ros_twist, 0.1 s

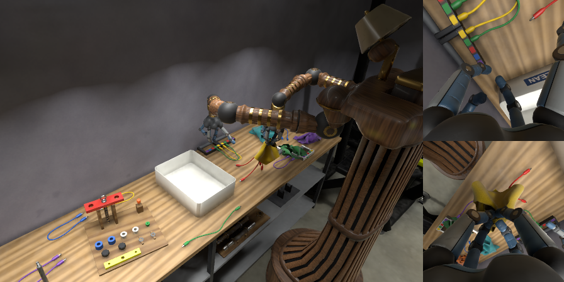R 452 152 247, 1 0 -100, 99 14 1, 6, tips 0 -7 178, 13 4 179, 0 19 170, -14 4 179. L 780 340 149, -4 -2 -100, -88 -47 5, 163, tips 0 149 154, 19 0 179, 0 -34 132, -19 0 179. Base. Camera -479 1331 1170, 66 -52 -54, -59 -81 5

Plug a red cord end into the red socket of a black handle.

right_twist: {linear: {x: 0.000, y: -0.006, z: -0.089}, angular: {x: 0.00, y: 0.00, z: 0.00}}
right_gripper: {position: 0.001}
right_thumb: {thumb_x: 0.000, thumb_y: 0.000, thumb_z: 0.000}
right_index: {index_x: 0.000, index_y: 0.000, index_z: 0.000}
right_middle: {middle_x: 0.000, middle_y: 0.000, middle_z: 0.000}
right_ring: {ring_x: 0.000, ring_y: 0.000, ring_z: 0.000}
left_twist: {linear: {x: 0.000, y: 0.000, z: 0.000}, angular: {x: 0.00, y: 0.00, z: 0.00}}
left_gripper: {position: 0.163}
left_thumb: {thumb_x: 0.000, thumb_y: 0.000, thumb_z: 0.000}
left_index: {index_x: 0.000, index_y: 0.000, index_z: 0.000}
left_middle: {middle_x: 0.000, middle_y: 0.000, middle_z: 0.000}
left_ring: {ring_x: 0.000, ring_y: 0.000, ring_z: 0.000}
cmd_vel: {linear: {x: 0.000, y: 0.000}, angular: {z: 0.00}}
